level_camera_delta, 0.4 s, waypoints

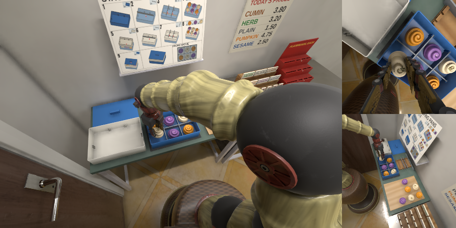R -71 650 356, 4 100 6, 52 -7 85, 36. Base. Camera 768, 0 82 57, 100 0 0

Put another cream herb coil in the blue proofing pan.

R501510500500500500498 B501500500
